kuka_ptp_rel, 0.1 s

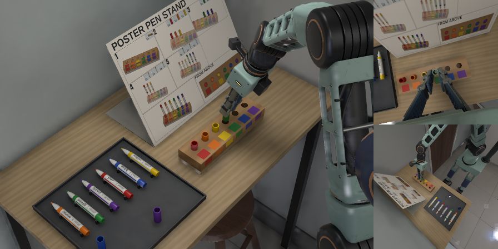R joints 30 26 -7 108 28 33 -57, 508 -266 104, 35 0 -94, 0 -100 0, 17. Torso joints 296. Camera -75 555 1067, 46 -52 -72, -75 -67 0

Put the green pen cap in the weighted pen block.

PTP_REL {A1 0.08, A2 0.16, A3 0.10, A4 0.06, A5 0.11, A6 -0.20, A7 -0.14}
GRIP(0.3)
